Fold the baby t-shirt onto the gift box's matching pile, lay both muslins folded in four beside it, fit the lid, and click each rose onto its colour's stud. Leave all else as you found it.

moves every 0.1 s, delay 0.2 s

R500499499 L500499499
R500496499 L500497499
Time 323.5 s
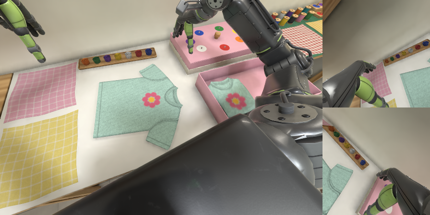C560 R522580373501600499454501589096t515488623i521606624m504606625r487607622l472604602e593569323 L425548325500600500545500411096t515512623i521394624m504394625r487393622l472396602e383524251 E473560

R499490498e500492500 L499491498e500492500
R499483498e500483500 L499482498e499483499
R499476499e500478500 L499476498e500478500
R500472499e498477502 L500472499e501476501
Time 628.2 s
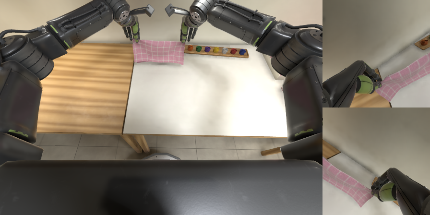C562 R527597395494600505502495600000t515541625i522552626m505550625r487547622l472549609e582551312 L471597397504600507498507400000t516459625i522448626m504451626r487453622l472451609e416555312 E500562

hold
R500500497 L500500497
R500501495 L500502495
R500503492501500500500 L500503493501500500500
R500504491 L500504492
R500506489501499500500 L500505489501500500500
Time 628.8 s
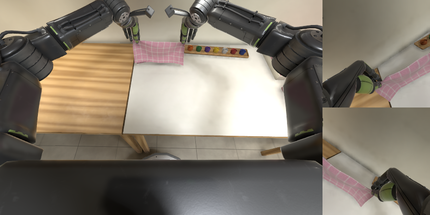C562 R526598394494600506502495600000t515541625i522552626m505550625r487547622l472549609e583552312 L471598396504600507499507400000t516459625i522448626m504451626r487453622l472451609e415555312 E500562

R501507488502499499500e507501497 L500506487502500500500
R501508486 L501507486502500500500
R501508484502500500500 L501509484502500500500
R501509483 L501509483
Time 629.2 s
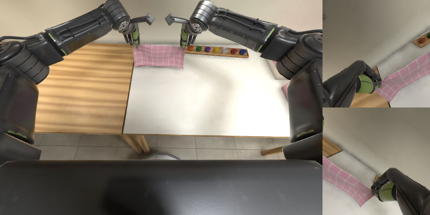C562 R527600391495600508501493600000t515541625i522552626m505550625r487547622l472549609e586553311 L471600392504599509499509400000t516459625i522448626m504451626r487453622l472451609e412557310 E500562

R500509482502500500500 L501508483502500500500e491502495
R501508482503500500500 L501508483502500500500e492503495
R501508481 L502507481502500500500
R502507481502500500500 L502507480502500500500
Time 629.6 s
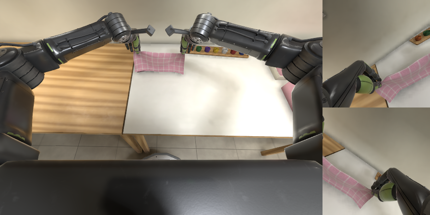C562 R527605384495599511501489599000t515541625i522552626m505550625r487547622l472549609e591555308 L472605385504599513499513401000t516459625i522448626m504451626r487453622l472451609e408559308 E500562

R501507480503499500500 L501507481503500500500
R501508479503499500500 L501508480503500500500
R501508479502500500500 L502508479503500500500
R501508478502500500500e508504494 L502508478502500500500
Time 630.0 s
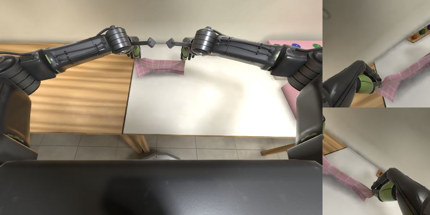C562 R528609376495599515501485599000t515542625i522552626m505550625r487547622l472549609e596558305 L472609377504599517499517401000t516459625i522448626m504451626r487453622l472451609e404562305 E500562

R502508478502500500500 L501508478502500500500
R501508477503500500500 L501509477503500500500
R501509476503500500500 L501509477503500500500e494505494
R501510476502500501500 L502510477502500500500
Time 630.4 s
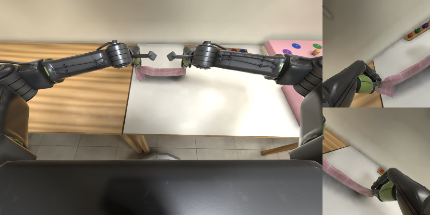C562 R528612367495598519501481598000t515542625i522552626m505550625r487547622l472549609e600560302 L473613369504598520499521402000t516459625i522448626m504451626r487453622l472451609e400566302 E500562

R501510477502500501500 L501510477502500500500
R501511477502500500500 L501512477502500500500
R500512476502500499500e505508494 L501512476503500500500
R500512477502500500500e504508494 L501512477
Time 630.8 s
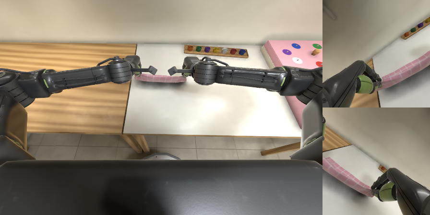C562 R529616359495597523502478597000t515542625i522552626m505550625r487547622l472549609e603565298 L473616360504597524499524403000t516459625i522448626m504451626r487453622l472451609e398569299 E500562

R500512477502500500500e505510493 L500512478502500500500
R500512477502500500500e504511493 L500513478502500500500
R500511478502500500500e502510494 L500512478502500500500
R500512479502500500500e502510494 L500511479502500501500
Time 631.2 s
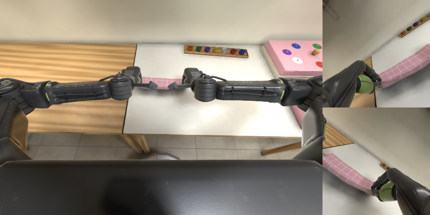C562 R529623348495596526501474597000t515542625i522552626m505550625r487547622l472549609e605569296 L474623350504596528499528404000t516459625i522448626m504451626r487453622l472451609e396574296 E500562

R500511480502500500500e501510494 L500511480502500500500
R500510481e501509495 L500510481502500500500
R500509482501500500500 L500509482
R500508483502500500500 L500508484501500500500
